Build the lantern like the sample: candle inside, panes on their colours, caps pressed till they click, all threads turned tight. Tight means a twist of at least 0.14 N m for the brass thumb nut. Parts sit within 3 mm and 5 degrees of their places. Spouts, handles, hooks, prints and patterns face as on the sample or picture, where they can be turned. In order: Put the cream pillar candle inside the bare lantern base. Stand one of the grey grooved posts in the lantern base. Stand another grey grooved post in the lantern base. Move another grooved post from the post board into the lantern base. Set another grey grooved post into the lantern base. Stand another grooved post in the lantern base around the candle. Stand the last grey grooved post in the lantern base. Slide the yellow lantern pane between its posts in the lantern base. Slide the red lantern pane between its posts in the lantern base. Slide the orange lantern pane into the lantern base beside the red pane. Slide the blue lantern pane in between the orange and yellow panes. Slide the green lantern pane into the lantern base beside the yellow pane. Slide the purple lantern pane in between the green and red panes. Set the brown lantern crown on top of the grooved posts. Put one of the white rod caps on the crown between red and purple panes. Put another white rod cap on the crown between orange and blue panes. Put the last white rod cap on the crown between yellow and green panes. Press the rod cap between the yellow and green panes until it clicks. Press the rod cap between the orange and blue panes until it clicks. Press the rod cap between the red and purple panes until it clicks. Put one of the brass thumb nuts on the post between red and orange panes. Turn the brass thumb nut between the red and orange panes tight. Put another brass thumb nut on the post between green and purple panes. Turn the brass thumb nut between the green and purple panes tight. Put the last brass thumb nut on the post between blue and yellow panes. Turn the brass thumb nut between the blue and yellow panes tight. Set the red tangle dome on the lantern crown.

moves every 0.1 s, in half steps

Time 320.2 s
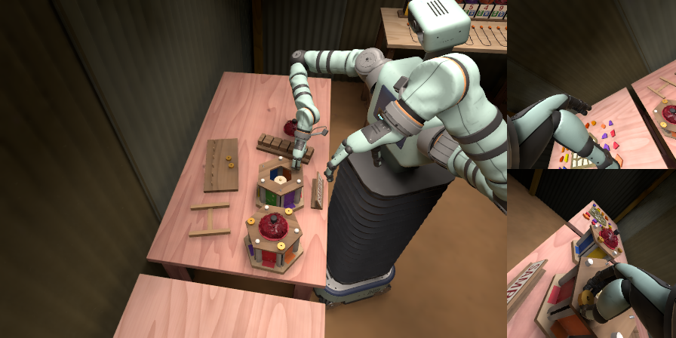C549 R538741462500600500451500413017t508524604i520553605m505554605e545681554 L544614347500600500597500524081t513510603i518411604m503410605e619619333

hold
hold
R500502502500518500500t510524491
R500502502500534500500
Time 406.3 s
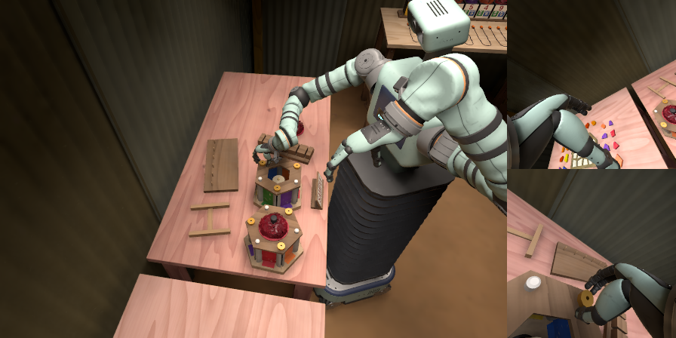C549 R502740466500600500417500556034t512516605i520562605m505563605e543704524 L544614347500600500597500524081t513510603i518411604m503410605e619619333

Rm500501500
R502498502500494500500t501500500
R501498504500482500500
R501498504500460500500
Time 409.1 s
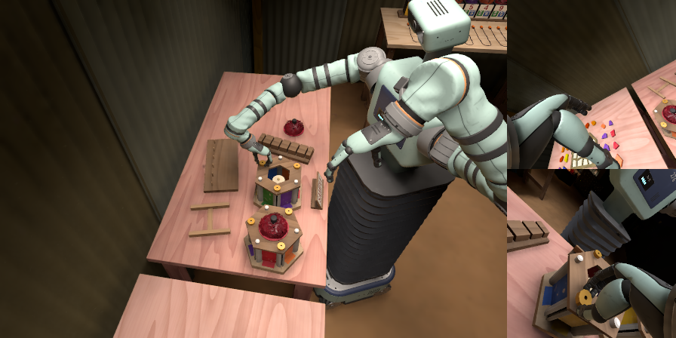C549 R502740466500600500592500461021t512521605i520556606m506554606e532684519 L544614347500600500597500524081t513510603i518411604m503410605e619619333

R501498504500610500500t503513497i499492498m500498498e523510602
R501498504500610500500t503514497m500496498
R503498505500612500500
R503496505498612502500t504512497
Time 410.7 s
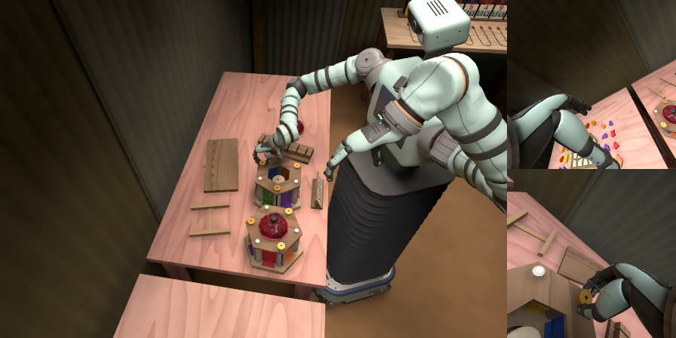C549 R502740466501600499411501545019t511523605i521555606m506554605e540698529 L544614347500600500597500524081t513510603i518411604m503410605e619619333

R500496498502528502500t501499500i500502500m500502500
Rt502499500i500503500m500502500
Rt502498500i500503500m500503500
Rt502493500i500508500m500508500
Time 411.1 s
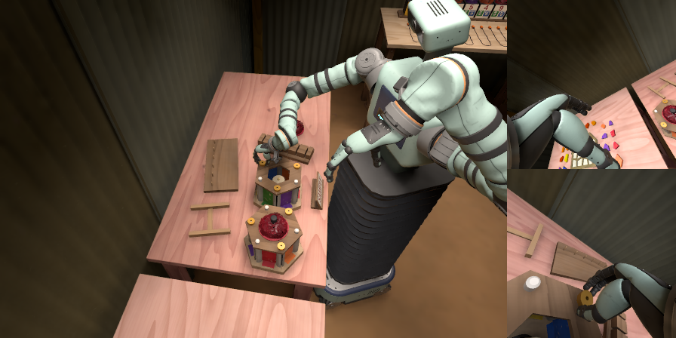C549 R502740466500600500417500556024t511520605i521558606m506557605e540698525 L544614347500600500597500524081t513510603i518411604m503410605e619619333

Rt502493499i499506499
R502498502500490500500t501496499m500504500
R504498503500478500500t500499500
R503498505500452500500
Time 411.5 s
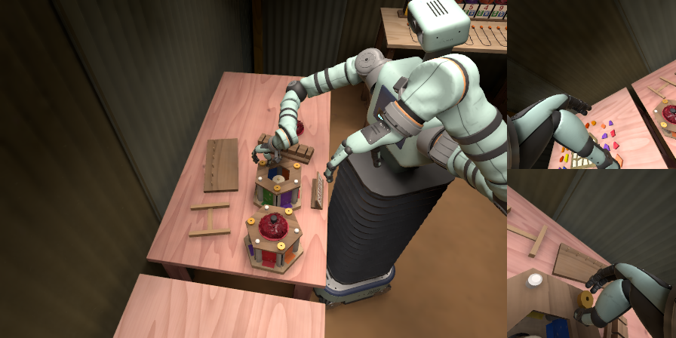C549 R502740466500600500413500549036t513515604i520563605m506563605e540698527 L544614347500600500597500524081t513510603i518411604m503410605e619619333

R504498503498424500500
R502496502498408500500
R501498504498400500500
R501498504498396500500e513454572
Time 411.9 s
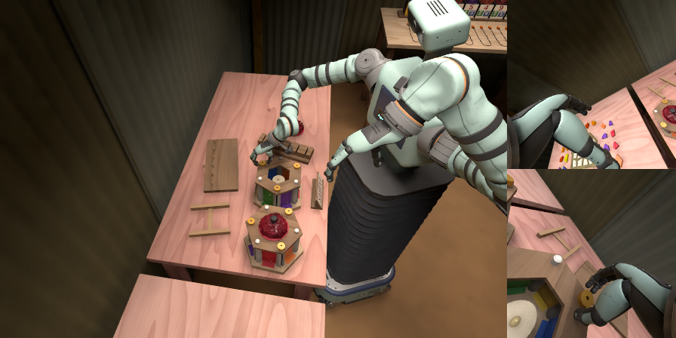C549 R502741466501600501401501486036t513515605i520564605m506563605e543694542 L544614347500600500597500524081t513510603i518411604m503410605e619619333

R502496502498396500500
R502496500498396500500
R502498500498396500500
R500496502498398500500
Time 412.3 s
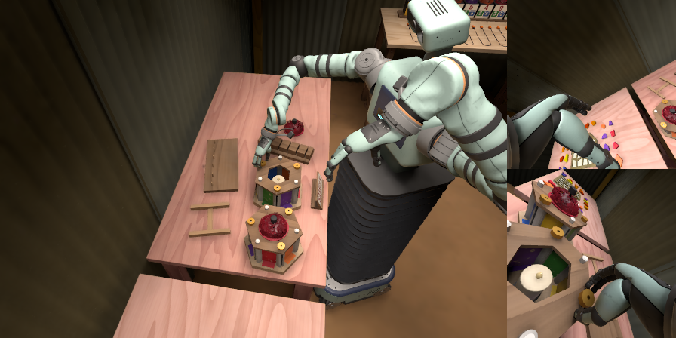C549 R502741466500600501432501426036t513515605i520564605m506563605e544683551 L544614347500600500597500524081t513510603i518411604m503410605e619619333

R498494502498398500500
R498494500498398500500
R500494500498398500500
R504496501498396498500
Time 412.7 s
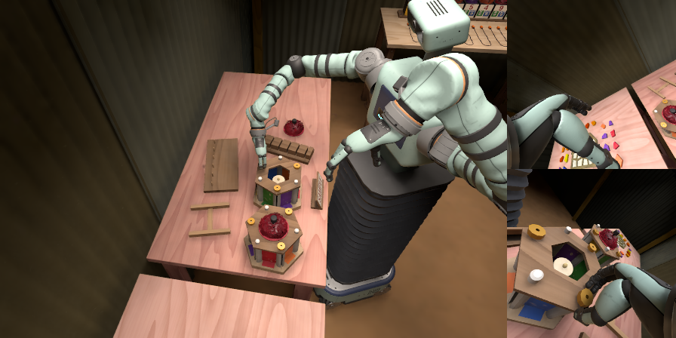C549 R502741466499600501512501401036t513515605i520564605m506563605e540682545 L544614347500600500597500524081t513510603i518411604m503410605e619619333

R504496499498396498500
R502496498500396500500
R502496500500396502500t500503500i500499500m500498500
R502498500502396500500t500506500i500496500m500495500
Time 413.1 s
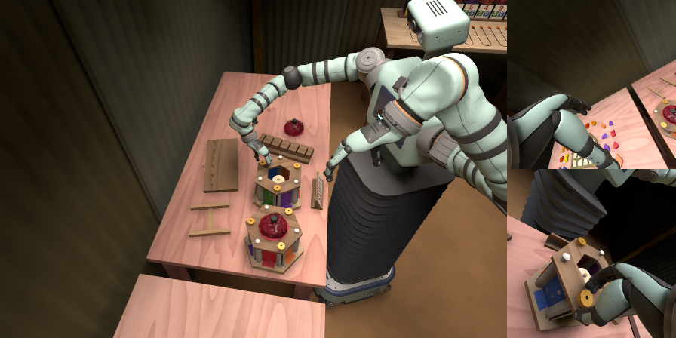C549 R502740466500600499579499438035t513515605i520564605m506563605e534684527 L544614347500600500597500524081t513510603i518411604m503410605e619619333

R504498501504398501500
R504496501502414502500t500505500i500496500m500495500
R502496502502436502500t500505500i500496500m500495500
R501498504504482503500t500505500i500496500m500495500
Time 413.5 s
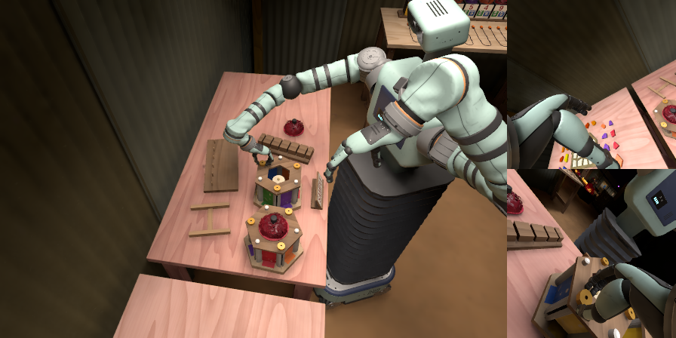C549 R502740466500600499600500497024t513521605i520559605m506557605e531682511 L544614346500600500597500524081t513510603i518411604m503410605e619619333

R501498504502528500500t500499500i500496500m500495500
R503498505502568500500i500496500m500500499
R501498504502594500500t500506499i500499500m499498499e509506581
R501498504500608500500t501512497i499499499m499497498
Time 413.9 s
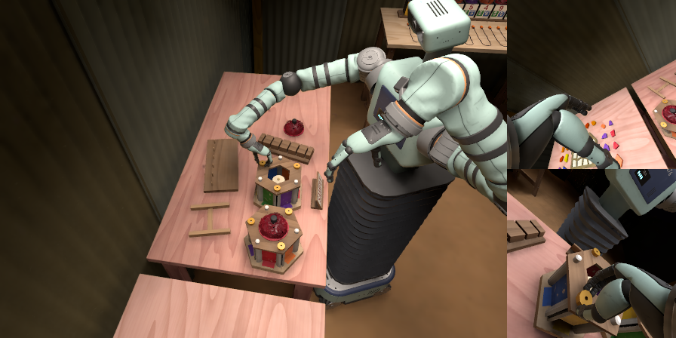C549 R502740466500600501589500455022t512521605i520556605m506556605e532683521 L544614347500600500597500524081t513510603i518411604m503410605e619619333

R501498504498610500500t501514497i499497499m499494498
R502498502498610500500i499495499
R502498502500612500500t502511497m500494498
R502498502500612502500t502510497
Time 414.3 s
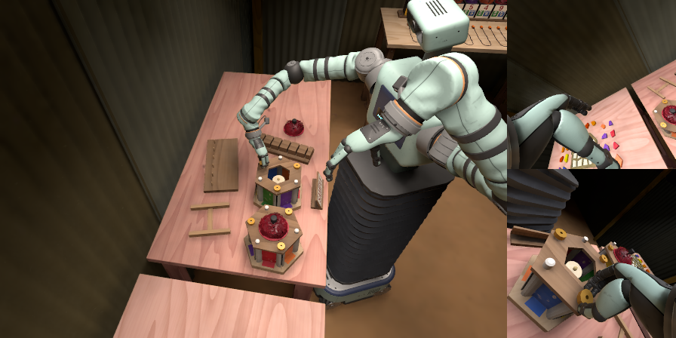C549 R502741466500600501537501407019t512524605i520557605m505555605e539684542 L544614347500600500597500524081t513510603i518411604m503410605e619619333

R502498502500610502500i499494498
R504498501498606500500
R504498501498600500500e516508521
R504498501498602502500
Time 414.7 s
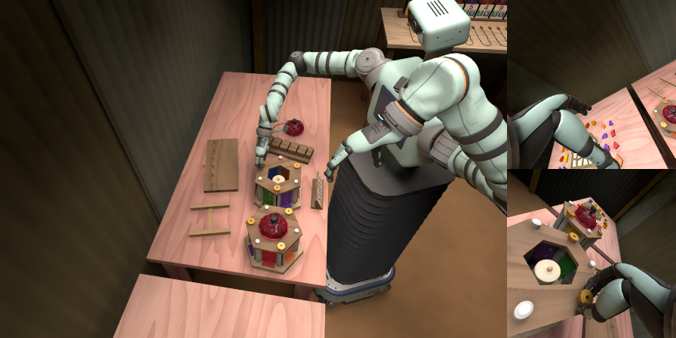C549 R502741466501600501450502413019t512524604i520556605m505555605e543681551 L544614347500600500597500524081t513510603i518411604m503410605e619619333

R502498500500608502500
R502496500500610502500
R502496500500612502500
R500496500500612502500
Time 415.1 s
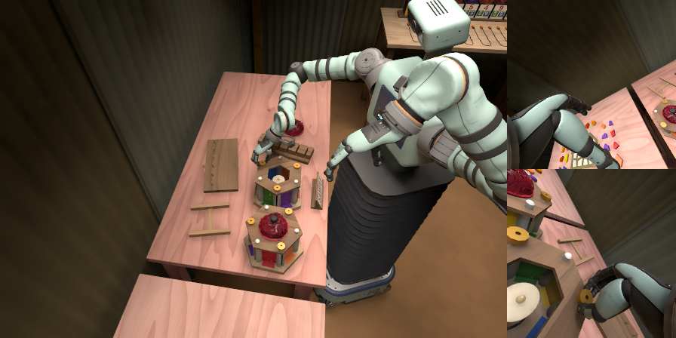C549 R502741466501600500403501477019t512524604i520556605m505555605e543690545 L544614347500600500597500524081t513510603i518411604m503410605e619619333

R500496500502610502500t501510498i499495499
R500496500504600503500t500505499i500498499m500498499
R500496500504580503500t500501500i500501500m500501500
R502496500502552502500t501500500i500502500
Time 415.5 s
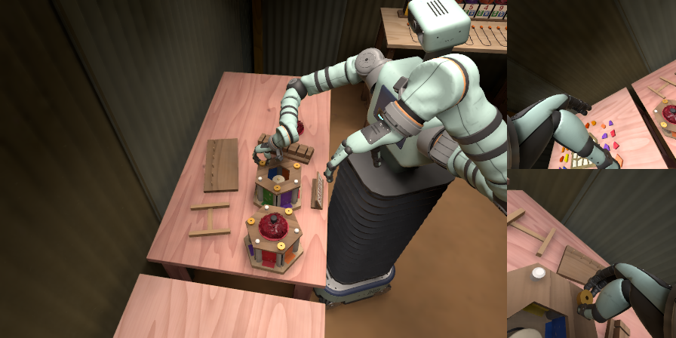C549 R502741466501600500412501547021t511522605i520556605m505555605e540698528 L544614347500600500597500524081t513510603i518411604m503410605e619619333

Rt501499500i500502500m500502500
R502496502500506502500t501498500i500503500m500502500
Rt501497500i500504500m500503500
Rt501493499i500505500m500506500
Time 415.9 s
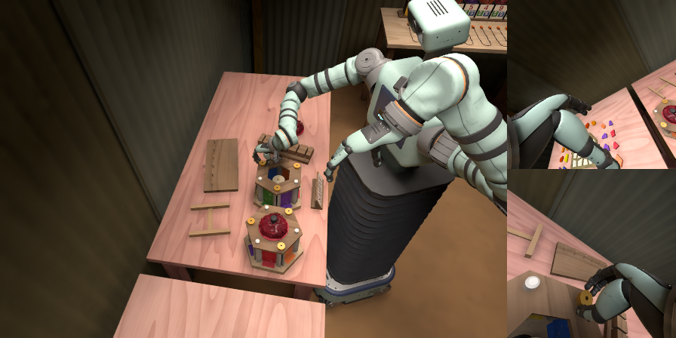C549 R502740466500600500417500556026t512520605i520559605m505558605e540699526 L544614347500600500597500524081t513510603i518411604m503410605e619619333

Rt501495499
R502498500500496500500t501497500i500502501
R502498502500488500500
R501498504500472500500
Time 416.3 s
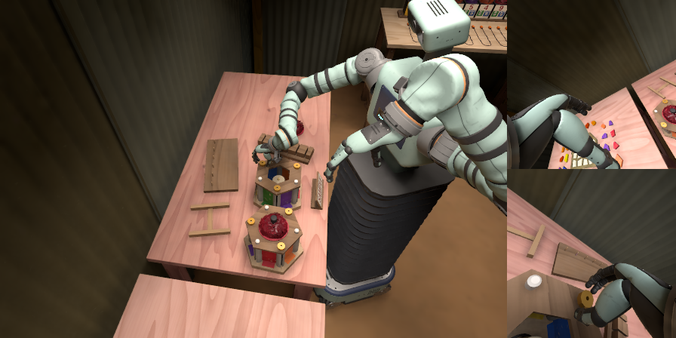C549 R502741466500600500415500553035t513516604i520563605m505563605e540699527 L544614347500600500597500524081t513510603i518411604m503410605e619619333

R502498502500444500500
R502498502500418500500
R501498504500404500500
R503496505498398500500
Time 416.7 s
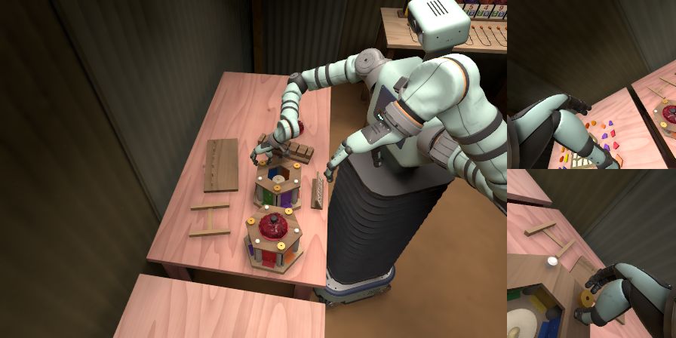C549 R502741466500600501400500500035t513516604i520563606m505563605e542695539 L544614347500600500597500524081t513510603i518411604m503410605e619619333

R502496502498396500500e511452569
R502498500498396500500
R502496500498396500500
R502496502498396498500
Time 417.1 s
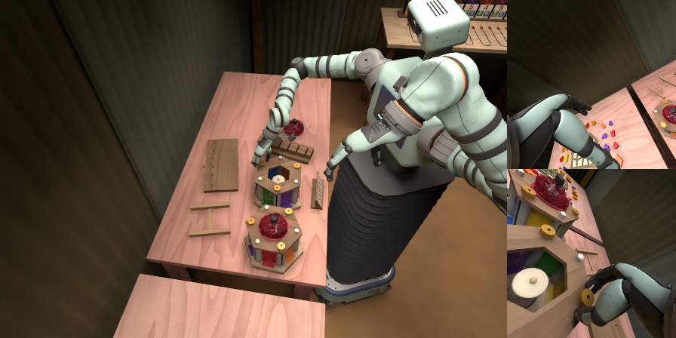C549 R502741466500600501429501429035t513516604i520563606m505563605e544685551 L544614347500600500597500524081t513510603i518411604m503410605e619619333

R500496502498398500500
R498494502498398500500
R498494500498398500500
R500494498496396499500
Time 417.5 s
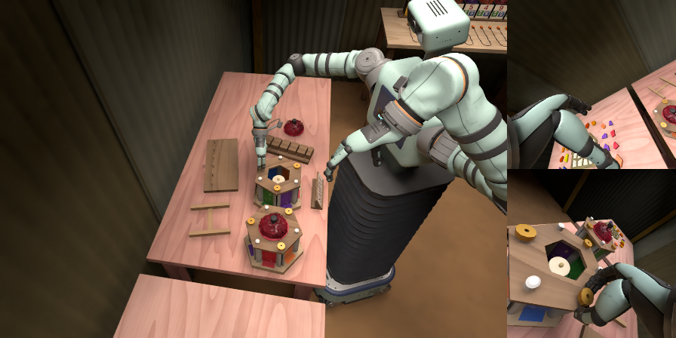C549 R502741467500600501498501400035t513516604i520563606m505563605e541682547 L544614347500600500597500524081t513510603i518411604m503410605e619619333

R502496498498396500500
R504496499500396500500
R504496501500396500500
R502496500502396500500t500504500i500496500m500497500
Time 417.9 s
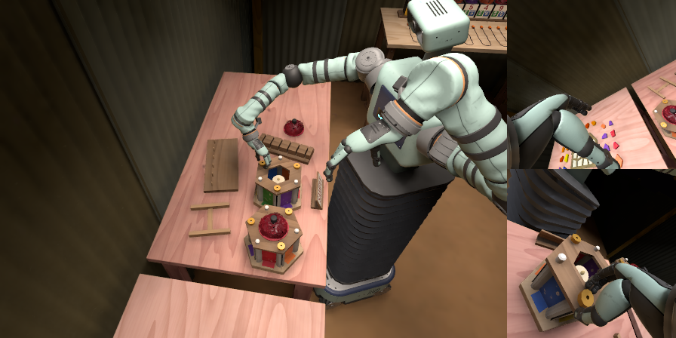C549 R502741466500600499570499428035t513516604i520563606m505563605e535684531 L544614347500600500597500524081t513510603i518411604m503410605e619619333

R502496500502396500500t500506500i500494500m500496500
R502496500502402500500i500494500m500496500
R502496500504420503500t500505500i500494500m500496500
R504496503504448503500t500504500i500494500m500496500
